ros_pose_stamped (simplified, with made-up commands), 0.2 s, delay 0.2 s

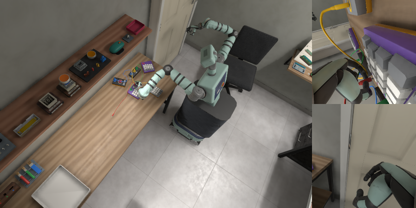R 516 -301 242, 11 52 -85, 98 -21 0, 14, tips 14 21 91, 14 58 92, 5 36 63. L 652 388 48, 85 13 -51, -16 99 -2, 0, tips 14 -30 90, 19 -46 93, 6 -38 52. Base. Camera 81 1163 1533, 17 -44 -88, -82 -56 12
right_pose: {position: {x: 0.5156, y: -0.3006, z: 0.2425}, orientation: {x: -0.746, y: -0.606, z: -0.214, w: 0.174}}
right_gripper: {position: 0.0138}
right_thumb: {thumb_x: 0.0143, thumb_y: 0.0208, thumb_z: 0.0907}
right_index: {index_x: 0.0144, index_y: 0.0580, index_z: 0.0918}
right_middle: {middle_x: 0.0051, middle_y: 0.0364, middle_z: 0.0627}
left_pose: {position: {x: 0.6520, y: 0.3880, z: 0.0478}, orientation: {x: -0.073, y: 0.866, z: 0.033, w: 0.494}}
left_gripper: {position: 0.0000}
left_thumb: {thumb_x: 0.0143, thumb_y: -0.0300, thumb_z: 0.0899}
left_index: {index_x: 0.0191, index_y: -0.0463, index_z: 0.0928}
left_middle: {middle_x: 0.0057, middle_y: -0.0384, middle_z: 0.0524}
base: {forward: 0.0000, left: 0.0000, turn_left: 0.000}

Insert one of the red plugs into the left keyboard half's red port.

right_pose: {position: {x: 0.5157, y: -0.3001, z: 0.2427}, orientation: {x: -0.746, y: -0.606, z: -0.214, w: 0.173}}
right_gripper: {position: 0.0140}
right_thumb: {thumb_x: 0.0143, thumb_y: 0.0207, thumb_z: 0.0905}
right_index: {index_x: 0.0145, index_y: 0.0579, index_z: 0.0917}
right_middle: {middle_x: 0.0052, middle_y: 0.0363, middle_z: 0.0628}
left_pose: {position: {x: 0.6511, y: 0.3905, z: 0.0364}, orientation: {x: -0.073, y: 0.866, z: 0.033, w: 0.493}}
left_gripper: {position: 0.0005}
left_thumb: {thumb_x: 0.0164, thumb_y: -0.0454, thumb_z: 0.0816}
left_index: {index_x: 0.0191, index_y: -0.0302, index_z: 0.0814}
left_middle: {middle_x: 0.0057, middle_y: -0.0384, middle_z: 0.0525}
base: {forward: -0.0001, left: 0.0000, turn_left: 0.000}
